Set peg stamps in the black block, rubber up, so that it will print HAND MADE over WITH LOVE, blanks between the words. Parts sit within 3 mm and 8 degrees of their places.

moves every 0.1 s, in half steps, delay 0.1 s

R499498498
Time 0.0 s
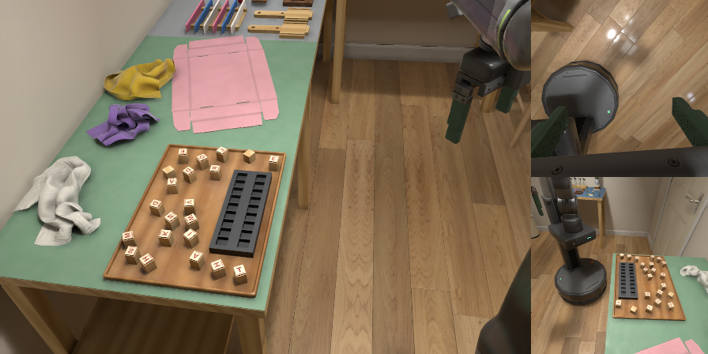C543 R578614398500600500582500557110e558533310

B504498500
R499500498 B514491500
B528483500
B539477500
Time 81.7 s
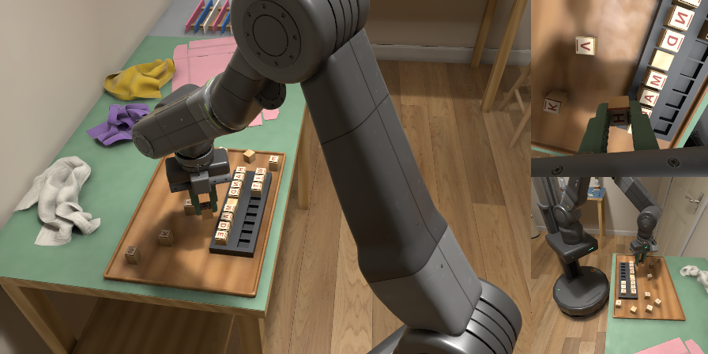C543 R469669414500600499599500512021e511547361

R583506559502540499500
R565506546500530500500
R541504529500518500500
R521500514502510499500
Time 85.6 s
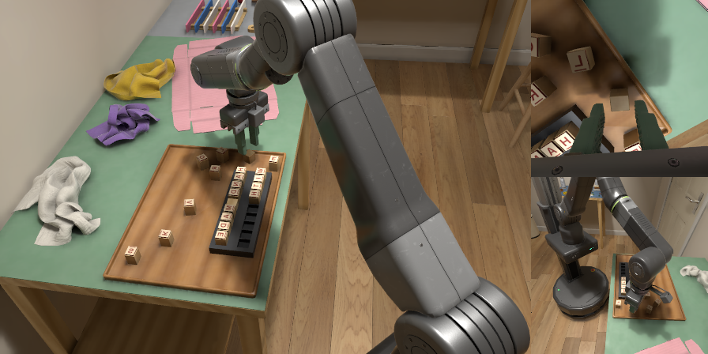C543 R483676464500600500565500576032e510567392

hold
hold
hold
R499498498
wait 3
R502514499
R504528498
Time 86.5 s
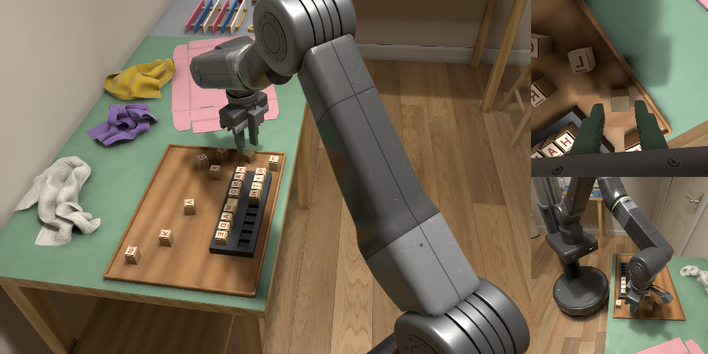C543 R483676464500600500565500576032e510567392

R502528499
R502518499501500502468
R501510497
R501504497
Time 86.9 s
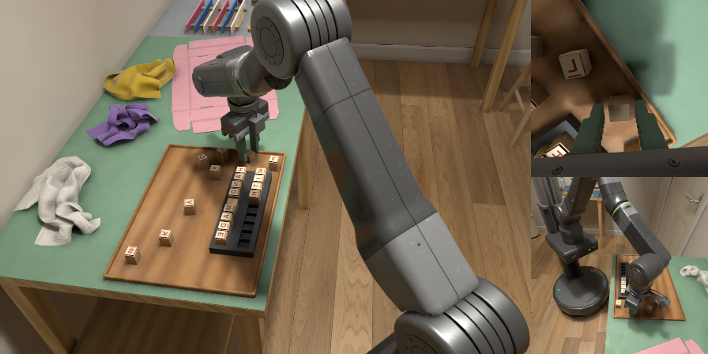C543 R483682464500600500565500576032e509569393

hold
hold
hold
hold
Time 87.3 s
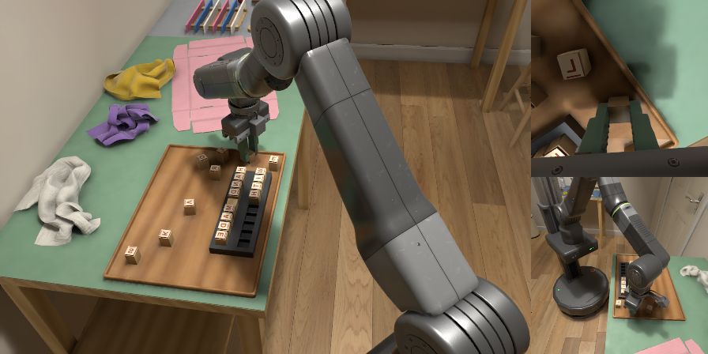C543 R483682464500600500565500576021e509569394

hold
R502474499
R501450497500502500500
R501442488502508499500
R501452475500516500500
R504468449500534500500
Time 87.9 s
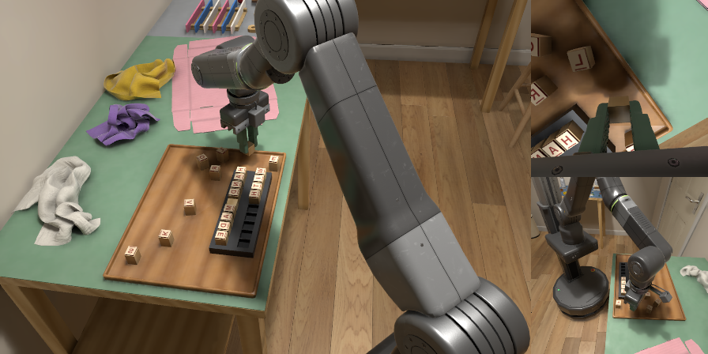C543 R483674463500600500567500574021e511565390

R506482423500552500500
R506490405500564500500
R506496396500568500500
R506502396498570501500
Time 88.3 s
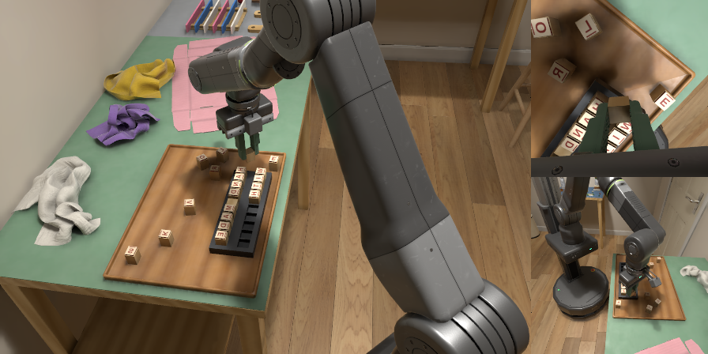C543 R484670448500600501589500545021e514555380

R505504399498568501500
R505506412499560498500
R505506430499548498500
R504504455498532501500
